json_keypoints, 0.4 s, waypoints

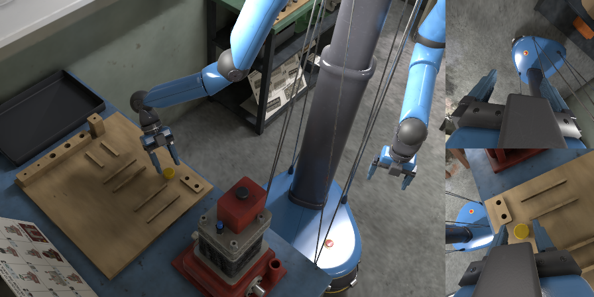R 321 -456 835, 38 52 -77, 80 -60 0, 54. L 160 216 891, 0 0 -100, 0 -100 0, 94. Base. Camera 1106 4 2040, -59 -21 -78, -35 94 2
{"right": {"points": [275.5, -518.3, 927.3, 291.7, -434.1, 835.6, 351.3, -478.6, 835.3]}, "left": {"points": [159.9, 216.7, 1011.5, 160.1, 159.4, 891.6, 160.3, 273.4, 891.3]}, "base": [0.0, 0.0, 0.000]}

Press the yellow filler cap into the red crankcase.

{"right": {"points": [276.4, -517.6, 920.1, 292.6, -433.4, 828.2, 352.1, -478.0, 828.0]}, "left": {"points": [159.9, 216.6, 1011.5, 160.2, 159.4, 891.6, 160.4, 273.4, 891.4]}, "base": [0.0, -0.1, 0.000]}
